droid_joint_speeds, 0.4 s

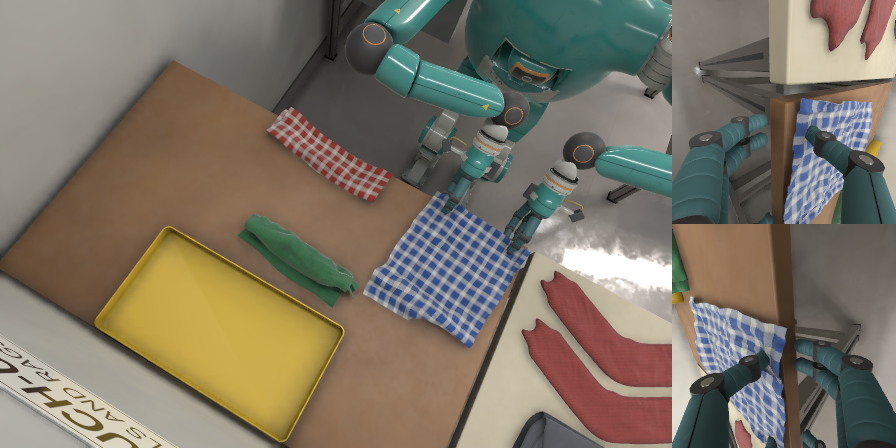R joints 116 43 -81 122 48 -95 -74, 521 -7 798, 64 0 -77, -77 2 -64, 23, tips 0 -21 143, 12 19 145, -12 19 145. L joints 120 72 -93 137 -135 78 101, 524 154 795, 65 0 -76, 76 -2 65, 40, tips 0 31 146, 12 -26 146, -12 -26 146. Torso joints 312. Base. Camera 974 -109 1669, -31 -10 -95, -49 87 7

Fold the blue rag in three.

[0.01, 0.00, 0.01, 0.03, 0.02, -0.03, 0.02, 0.92, 0.000, 0.006, 0.001, 0.000, -0.009, 0.001, 0.000, -0.007, 0.001, 0.01, 0.01, 0.01, 0.03, 0.02, 0.02, 0.01, 0.80, 0.000, -0.014, -0.001, 0.000, 0.010, 0.000, 0.000, 0.012, 0.000, 0.000, 0.000, 0.000, 0.000]
